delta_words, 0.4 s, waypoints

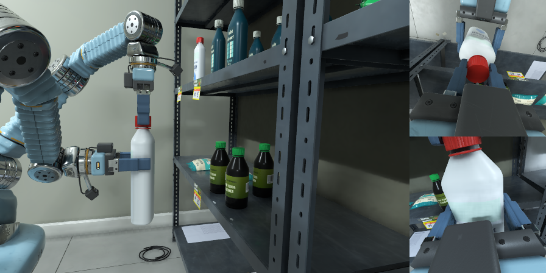R -154 139 657, 96 0 27, 27 -1 -96, 83. L -157 32 657, 0 100 0, -24 0 97, 38. Camera 307, 0 11 99, 100 -2 0

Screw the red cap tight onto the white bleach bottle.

R up 2 away 1 ccw 1 close 9 L right 0 tipnear 1 cw 1 open 27
